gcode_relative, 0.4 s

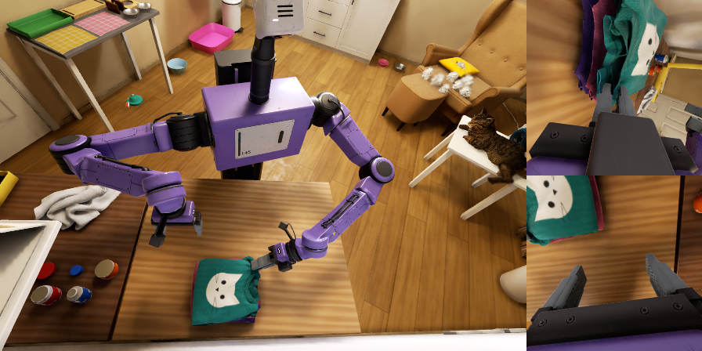R 334 -313 214, 6 -2 -100, -28 -96 0, 91. L 464 -116 73, -7 -83 -55, -15 -53 83, 12. Base. Camera 627 -230 883, -51 25 -82, 32 94 10

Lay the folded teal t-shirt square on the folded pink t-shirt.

T2 G91 G1 X0.2 Y4.1 Z1.3 A0.0 B0.0 C0.0 S15.6
